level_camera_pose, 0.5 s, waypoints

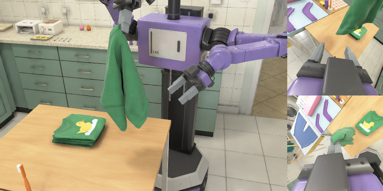R -71 240 874, -14 82 -55, -65 34 68, 3. L 114 477 849, -76 56 -32, -41 -4 91, 69. Base. Camera 1504, -1 49 87, 100 2 0
R482560469486582445435534568003 L529619462424556468459496591069 B500500500

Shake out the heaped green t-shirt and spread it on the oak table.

R481561465490585448473548583000 L524623466409535479476494597065
